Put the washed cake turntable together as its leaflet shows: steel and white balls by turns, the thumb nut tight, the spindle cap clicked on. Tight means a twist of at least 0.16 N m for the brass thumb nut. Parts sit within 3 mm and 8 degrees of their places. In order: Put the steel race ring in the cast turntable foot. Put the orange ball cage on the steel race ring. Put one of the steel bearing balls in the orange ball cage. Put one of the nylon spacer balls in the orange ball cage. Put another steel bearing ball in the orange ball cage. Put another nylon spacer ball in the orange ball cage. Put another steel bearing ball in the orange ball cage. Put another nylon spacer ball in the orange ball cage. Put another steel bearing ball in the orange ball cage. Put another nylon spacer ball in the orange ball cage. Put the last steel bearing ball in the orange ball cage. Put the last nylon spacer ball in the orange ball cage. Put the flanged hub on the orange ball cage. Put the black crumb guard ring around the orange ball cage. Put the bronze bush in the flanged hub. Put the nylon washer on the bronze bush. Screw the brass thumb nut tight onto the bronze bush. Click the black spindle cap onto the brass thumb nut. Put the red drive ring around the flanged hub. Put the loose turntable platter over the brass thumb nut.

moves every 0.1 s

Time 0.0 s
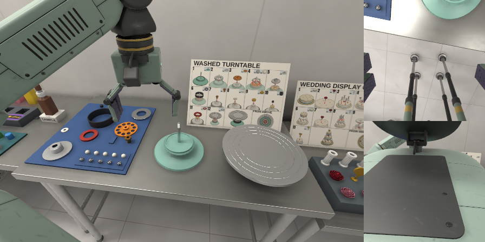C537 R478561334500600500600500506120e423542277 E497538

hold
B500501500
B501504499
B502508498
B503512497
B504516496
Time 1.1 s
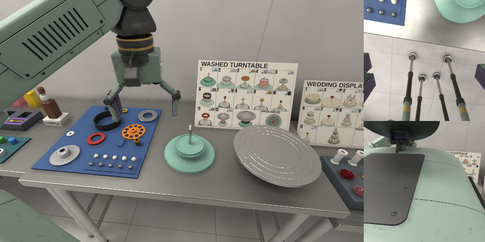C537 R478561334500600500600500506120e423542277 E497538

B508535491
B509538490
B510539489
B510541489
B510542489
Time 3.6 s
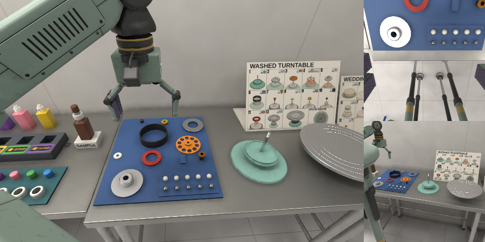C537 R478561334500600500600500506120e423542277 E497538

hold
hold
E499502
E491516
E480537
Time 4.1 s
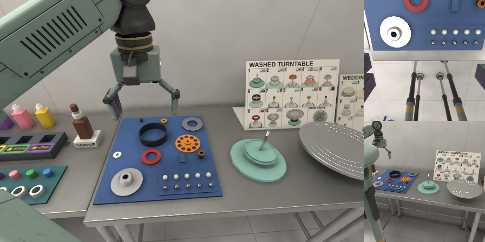C538 R478560334500600500600500507120e423542276 E496539

E472551
E476546
hold
hold
hold
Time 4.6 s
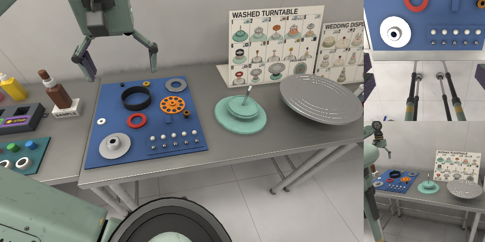C550 R467557333500600500598500517120e418539270 E490550

hold
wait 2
R501501502500500500490
R504508511
R508515523
R511522534
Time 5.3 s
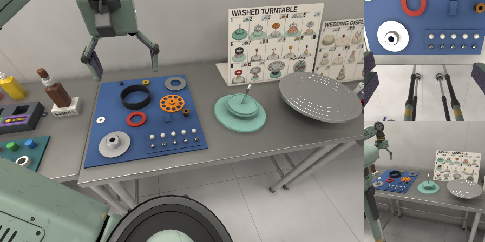C550 R468559336500600500598500517114e419539274 E490550

R514527541
R515530545
R516530545e513507534
R516529544e514507533
R515529544e515509533
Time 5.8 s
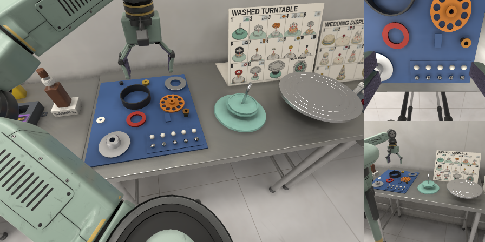C550 R476574358500600499598500517110e426543293 E490550

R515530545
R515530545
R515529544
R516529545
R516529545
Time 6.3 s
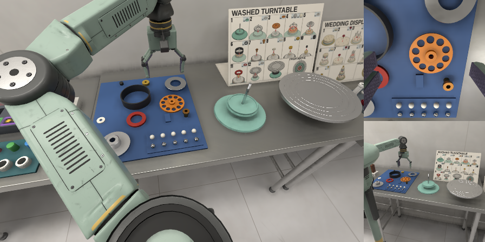C550 R484590383500600499598500517110e437551312 E490550

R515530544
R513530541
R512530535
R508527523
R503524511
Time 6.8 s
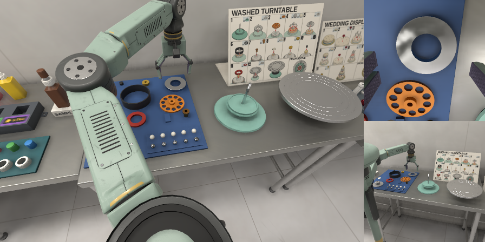C550 R491606404500600499598500517110e451559325 E490550

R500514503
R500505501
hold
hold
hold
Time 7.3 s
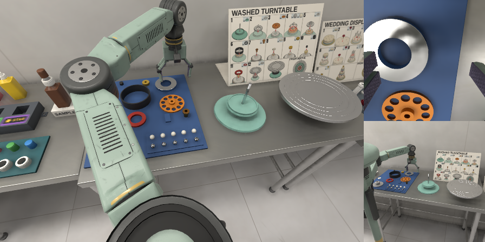C550 R492611405500600500598500517110e450561326 E490550

hold
R495500500500497500500
R489500499500493500500
R486500499500491500500
R486500500500490500500
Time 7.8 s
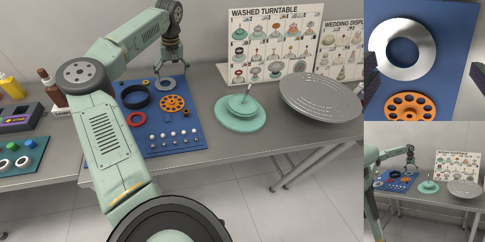C550 R488611405500600500597500526110e448561324 E490550

R485500500500490500500
R485500500500490500500
R488500499500492500500
R491500499500494500500
R495500500500496500500
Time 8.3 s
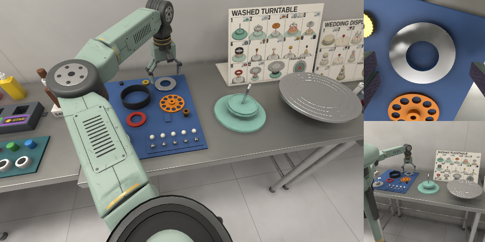C550 R481611405500600500592500540110e445561322 E490550

hold
R500500500
hold
R500501500
R500508500
R500515500
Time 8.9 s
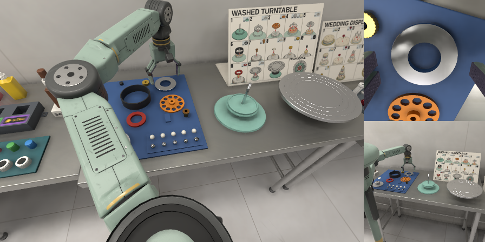C550 R481612405500600500591500542110e445562322 E490550

R500517501
R500515500
R500509500
hold
hold
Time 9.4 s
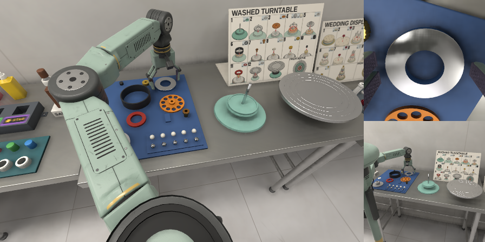C550 R480619405500600500591500542110e444564322 E490550

hold
R500500500500500500479
hold
hold
hold
hold
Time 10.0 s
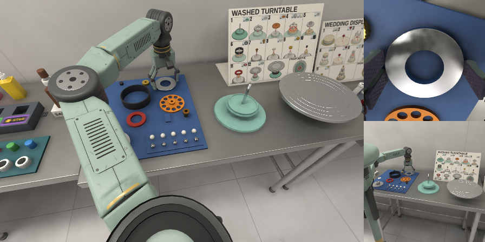C550 R481619405500600500591500542095e444564322 E490550

hold
hold
R500500500500500500492
R500498500
R500486499
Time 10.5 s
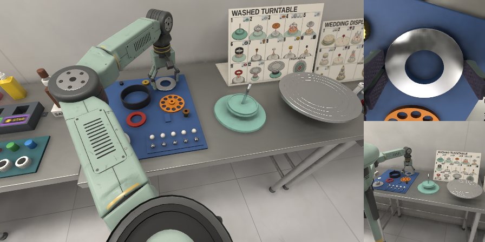C550 R481618405500600500591500542095e444564322 E490550

R502472498
R511463494
R522463489
R533468483
R541474478
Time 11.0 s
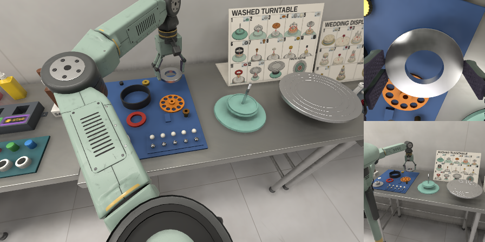C550 R487604401500600500591500543095e447556322 E490550

R544478476
R545479475
R546478475
R546478475
R545477475
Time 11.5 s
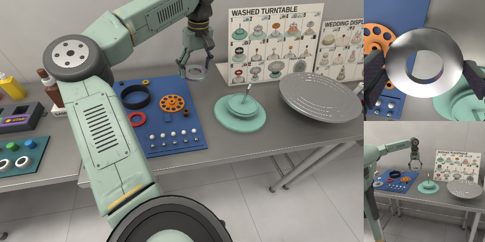C550 R514591387500600500591500542095e453548323 E490550

R545478475
R545479476
R546481475
R546484475
R546488475
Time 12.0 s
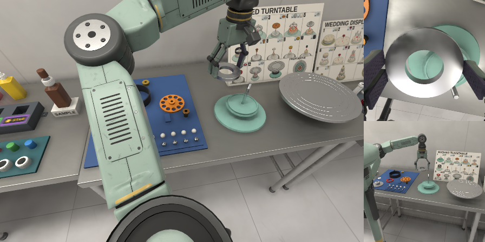C550 R539581374500600500590500543095e465541326 E490550

R544493477
R537498480
R523507487
R512513493
R504510498
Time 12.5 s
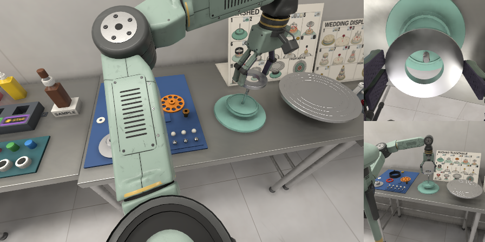C550 R555583365500600500591500543095e474540328 E490550

hold
hold
hold
R500500501
R500501502
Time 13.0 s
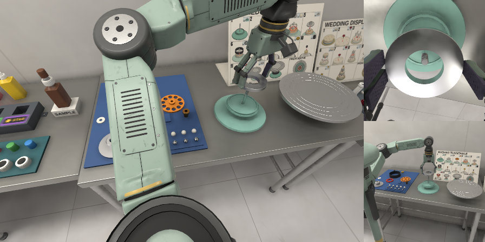C550 R556584365500600500591500542095e474541329 E490550

R500502501
R500504500
R500508500
R500513500e498502500
R499520500
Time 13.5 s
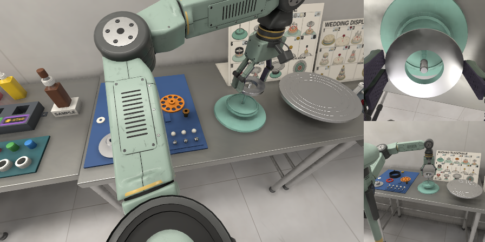C550 R556590365500600500591500542095e474542329 E490550

R499525499
R500528500
R500529500
R500525500
R499521499
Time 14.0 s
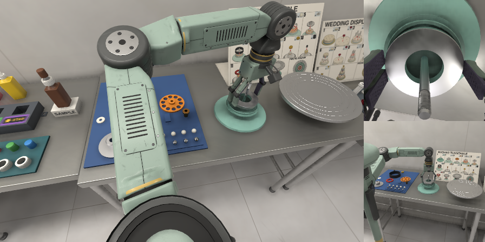C550 R555604365500600500591500542095e472549331 E490550

R500513500
R500507500
R500502500
hold
hold
R500501499500500500510
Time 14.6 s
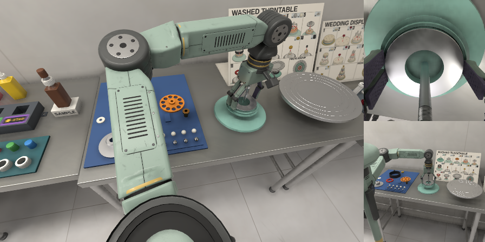C550 R555608365500600500591500542095e471551332 E490550

R500501499500500500509
hold
hold
R500492500
R500478500
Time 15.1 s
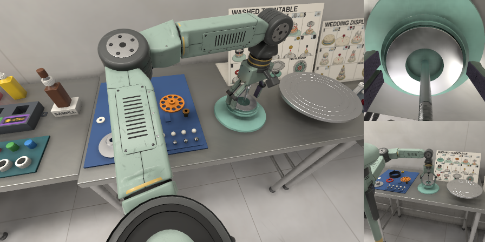C550 R555607365500600500591500542104e471550332 E490550

R500463500
R500454500
R498453501
R495463501
R484477503
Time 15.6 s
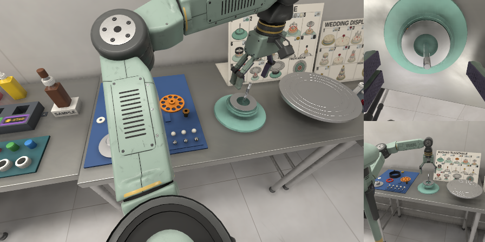C550 R554584365500600500591499542104e473541329 E490550

R469492505
R457505506
R452513507
R449518508
R447520508
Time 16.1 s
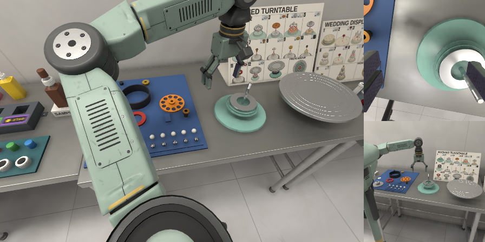C550 R529589369501600500591499542104e456544323 E490550

R449519508e465510483
R448520507
R448520507
R449520508
R451520507
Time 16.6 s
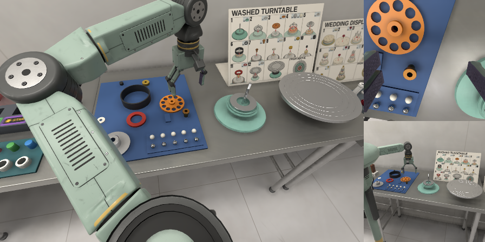C550 R501600373501600500591499542104e437552312 E490550

R456521506
R468522505
R482523503
R493518501
R498509500
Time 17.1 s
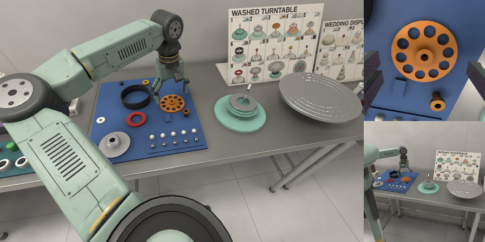C550 R489610374501600500591500542104e429559307 E490550

hold
hold
R501505500500500500460
R501511501500500500460
R500513501500500500460
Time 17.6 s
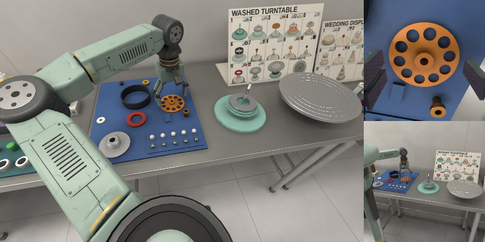C550 R489614375500600500591500542093e429560307 E490550

R500510500500500500460
R500506500500500500460
R500501500500500500460
R500500500
hold
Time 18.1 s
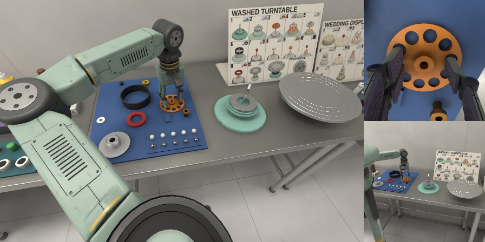C550 R489616375500600500591500542048e429561308 E490550

hold
hold
hold
R500500500500500500480
hold
hold
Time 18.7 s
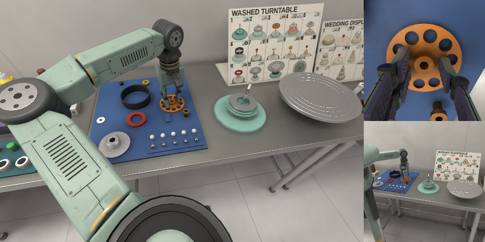C550 R489616375500600500591500542034e429562308 E490550

hold
hold
hold
hold
R500500500500500500494
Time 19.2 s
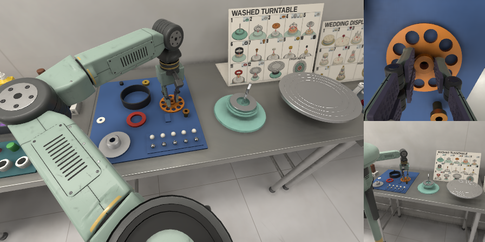C550 R489616375500600500591500542024e429562308 E490550

R500497500
R500486500
R502473500500499501500
R511465498500496501500
R521464497500492500500
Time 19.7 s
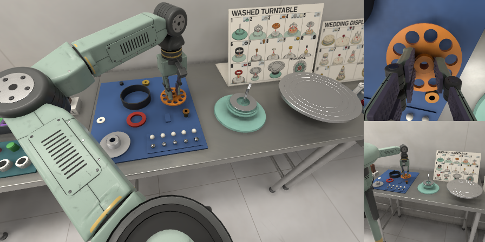C550 R492604374500600500589500546024e431556308 E490550

R533467495500487500500
R542472494500484500500
R547474493500483500500
R546474493500483500500
R546474493500482499500
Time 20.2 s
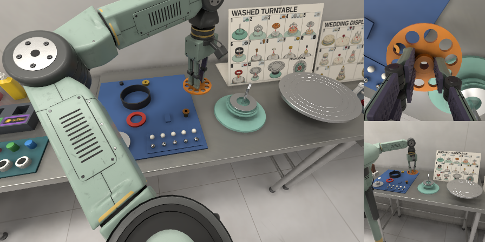C550 R515589371499600500571501571024e444545315 E490550

R547474493500482499500e532485514
R548476493500482500500e534491517
R547479493500482500500e535490514
R547485493500482500500e535494514
R547489492500482500500e536500516
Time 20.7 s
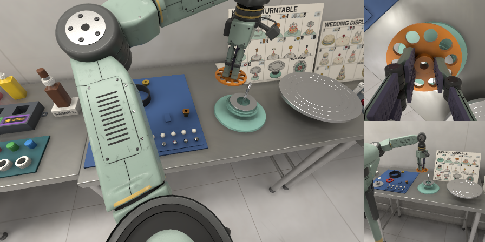C550 R539578368499600500545501589024e464538323 E490550

R543495493501483499500e532500513
R538500494501485499500e528497508
R525508497500491500500
R513514498500496500500
R504511500500498499500
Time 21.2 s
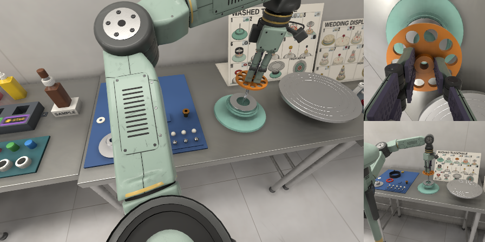C550 R556581365499600500525500597024e476538328 E490550

R501504500
hold
R500500499
hold
hold
R500500500
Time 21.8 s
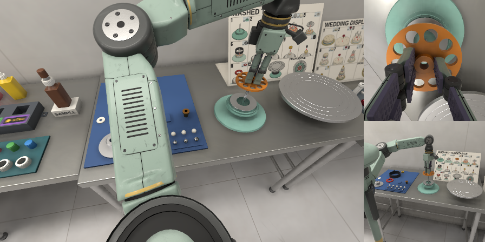C550 R556581365500600500524500597024e475539328 E490550

R500502501
R500505501
R500508500
R500513500
R500518500
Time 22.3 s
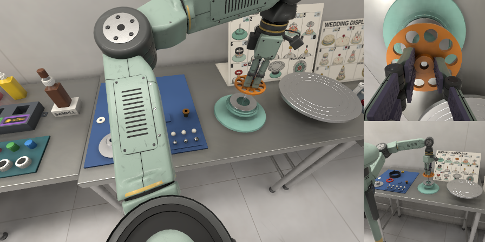C550 R556586365500600500524500597024e475541329 E490550

R500526500
R500531500
R500531500
R500528500
R500520500
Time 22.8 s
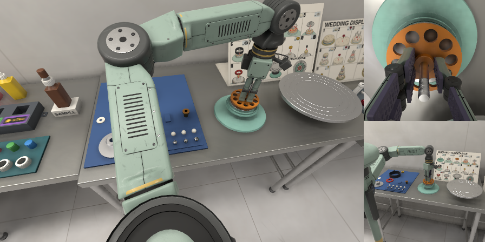C550 R556602365500600500525500597024e473547331 E490550

R499511500
hold
R500501500
hold
hold
R500501500500500500510
